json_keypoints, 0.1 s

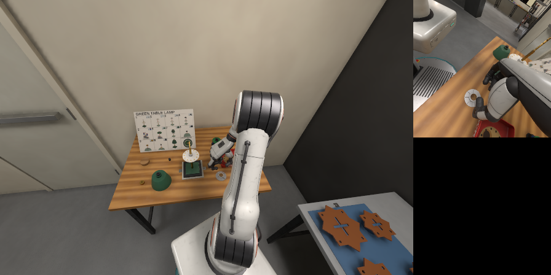R 395 -204 88, -18 -4 -98, 22 97 -8, 27, tips 24 33 155, 24 100 156, 9 62 105, -14 57 94, -30 55 84. Camera 13 115 797, 64 -36 -68, -49 -87 0
{"arm": {"points": [416.7, -200.0, 206.4, 390.0, -227.1, 90.2, 400.3, -181.7, 86.6], "thumb": [23.6, 33.0, 154.6], "index": [23.8, 100.5, 156.1], "middle": [9.2, 61.6, 105.4], "ring": [-14.0, 56.6, 93.8], "little": [-29.9, 55.2, 84.5]}}

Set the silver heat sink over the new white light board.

{"arm": {"points": [414.4, -199.0, 164.4, 389.6, -228.5, 48.4, 398.1, -182.7, 44.4], "thumb": [23.7, 33.3, 154.6], "index": [23.8, 100.0, 156.1], "middle": [9.2, 61.6, 105.0], "ring": [-14.1, 56.8, 93.8], "little": [-29.7, 55.3, 84.3]}}
